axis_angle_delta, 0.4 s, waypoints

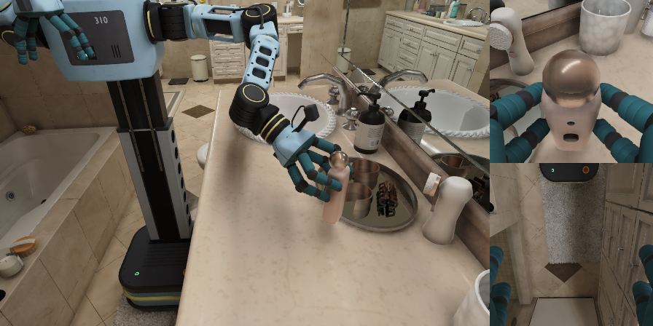R 345 16 1288, 0 0 -100, 0 100 0, 112, tips 19 -66 131, 19 66 131, -19 66 131, -19 -66 131. L 598 588 1091, 52 69 -50, 80 -60 0, 38, tips 19 27 130, 19 -27 131, -19 -27 131, -19 27 131. Camera 1031 431 1420, -84 -1 -54, 1 100 -5

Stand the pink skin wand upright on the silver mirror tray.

right position: 0.0 0.0 0.0; rotation: 0.52 0.85 0.05 0.1
left position: -2.5 9.8 0.1; rotation: 0.04 0.02 1.00 13.9; gripper: 2.3; thumb: 0.0 -1.5 -0.4; index: 0.0 2.4 -0.8; middle: 0.0 2.5 -0.9; ring: 0.0 -2.5 -0.8
